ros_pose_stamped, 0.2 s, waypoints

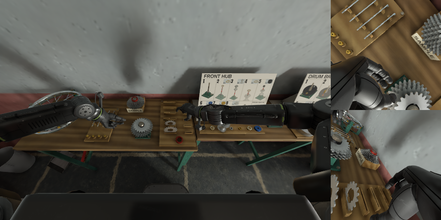R 488 -89 969, 20 28 -94, 67 66 34, 37, tips 12 5 104, 12 73 106, 6 37 62, -9 34 56, -18 33 50. L 443 228 979, 14 -81 -56, -13 -58 81, 18, tips 12 -24 104, 20 -55 106, 5 -55 105, -9 -34 55, -18 -33 49. Base. Head 0 52. Camera 128 1 1476, 62 0 -79, 0 -100 0
right_pose: {position: {x: 0.4884, y: -0.0886, z: 0.9686}, orientation: {x: 0.374, y: 0.911, z: 0.170, w: 0.041}}
right_gripper: {position: 0.0370}
right_thumb: {thumb_x: 0.0122, thumb_y: 0.0054, thumb_z: 0.1043}
right_index: {index_x: 0.0122, index_y: 0.0732, index_z: 0.1057}
right_middle: {middle_x: 0.0057, middle_y: 0.0368, middle_z: 0.0619}
right_ring: {ring_x: -0.0086, ring_y: 0.0337, ring_z: 0.0556}
right_little: {little_x: -0.0182, little_y: 0.0331, little_z: 0.0497}
left_pose: {position: {x: 0.4426, y: 0.2280, z: 0.9793}, orientation: {x: 0.884, y: -0.025, z: 0.092, w: 0.458}}
left_gripper: {position: 0.0178}
left_thumb: {thumb_x: 0.0123, thumb_y: -0.0243, thumb_z: 0.1041}
left_index: {index_x: 0.0200, index_y: -0.0546, index_z: 0.1056}
left_middle: {middle_x: 0.0053, middle_y: -0.0548, middle_z: 0.1053}
left_ring: {ring_x: -0.0086, ring_y: -0.0338, ring_z: 0.0547}
left_little: {little_x: -0.0179, little_y: -0.0327, little_z: 0.0489}
base: {forward: 0.0000, left: 0.0000, turn_left: 0.000}
head: {pan: 0.002, tilt: 0.906}

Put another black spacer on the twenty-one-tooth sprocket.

right_pose: {position: {x: 0.5172, y: -0.1047, z: 0.9619}, orientation: {x: 0.282, y: 0.942, z: 0.126, w: 0.129}}
right_thumb: {thumb_x: 0.0122, thumb_y: 0.0055, thumb_z: 0.1044}
right_index: {index_x: 0.0127, index_y: 0.0726, index_z: 0.1062}
right_middle: {middle_x: 0.0057, middle_y: 0.0368, middle_z: 0.0620}
right_ring: {ring_x: -0.0086, ring_y: 0.0337, ring_z: 0.0558}
right_little: {little_x: -0.0172, little_y: 0.0331, little_z: 0.0479}
left_pose: {position: {x: 0.4435, y: 0.2412, z: 1.0064}, orientation: {x: 0.901, y: -0.111, z: 0.077, w: 0.413}}
left_gripper: {position: 0.0172}
left_thumb: {thumb_x: 0.0124, thumb_y: -0.0245, thumb_z: 0.1042}
left_index: {index_x: 0.0193, index_y: -0.0551, index_z: 0.1048}
left_middle: {middle_x: 0.0052, middle_y: -0.0550, middle_z: 0.1052}
left_ring: {ring_x: -0.0086, ring_y: -0.0339, ring_z: 0.0554}
left_little: {little_x: -0.0179, little_y: -0.0325, little_z: 0.0497}
base: {forward: 0.0001, left: 0.0005, turn_left: 0.001}
head: {pan: 0.014, tilt: 0.904}
